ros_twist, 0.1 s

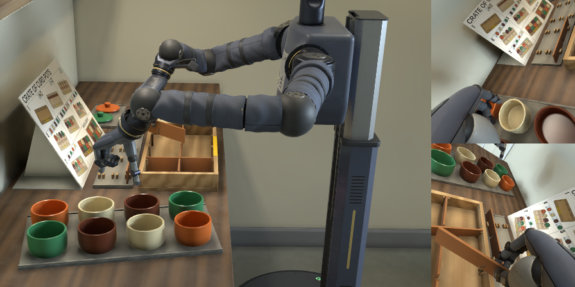R 505 11 127, 0 0 -100, 58 81 0, 0, tips 15 39 124, 24 53 126, 6 54 125, -11 43 56, -22 42 50. L 543 453 152, 0 0 -100, -83 56 0, 66, tips 15 9 124, 15 -102 125, 7 -43 74, -10 -40 66, -21 -39 60. Base. Camera 327 1789 762, -1 -93 -37, -100 0 2

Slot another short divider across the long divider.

right_twist: {linear: {x: -0.067, y: 0.011, z: -0.005}, angular: {x: -0.01, y: -0.02, z: 0.73}}
right_gripper: {position: 0.000}
right_thumb: {thumb_x: 0.000, thumb_y: 0.000, thumb_z: 0.000}
right_index: {index_x: 0.000, index_y: 0.000, index_z: 0.000}
right_middle: {middle_x: 0.000, middle_y: 0.000, middle_z: 0.000}
right_ring: {ring_x: 0.000, ring_y: 0.000, ring_z: 0.000}
right_little: {little_x: 0.000, little_y: 0.000, little_z: 0.000}
left_twist: {linear: {x: 0.000, y: 0.000, z: 0.000}, angular: {x: 0.00, y: 0.00, z: 0.00}}
left_gripper: {position: 0.066}
left_thumb: {thumb_x: 0.000, thumb_y: 0.000, thumb_z: 0.000}
left_index: {index_x: 0.000, index_y: 0.000, index_z: 0.000}
left_middle: {middle_x: 0.000, middle_y: 0.000, middle_z: 0.000}
left_ring: {ring_x: 0.000, ring_y: 0.000, ring_z: 0.000}
left_little: {little_x: 0.000, little_y: 0.000, little_z: 0.000}
cmd_vel: {linear: {x: 0.000, y: 0.000}, angular: {z: 0.00}}
